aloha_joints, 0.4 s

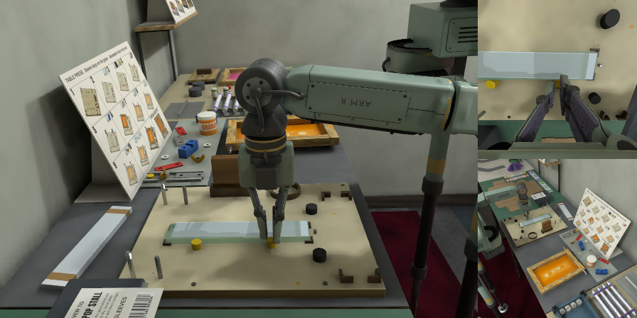R joints -101 100 79 112 76 97 78, 545 313 55, 0 0 -100, -100 0 0, 9. Torso joints 585. Base. Camera 529 888 454, 9 -90 -42, -100 -7 -7
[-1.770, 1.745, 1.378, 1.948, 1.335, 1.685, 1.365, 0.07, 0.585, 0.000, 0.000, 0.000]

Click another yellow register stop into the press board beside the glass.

[-1.771, 1.739, 1.386, 1.951, 1.342, 1.680, 1.364, 0.00, 0.585, 0.000, 0.000, 0.000]
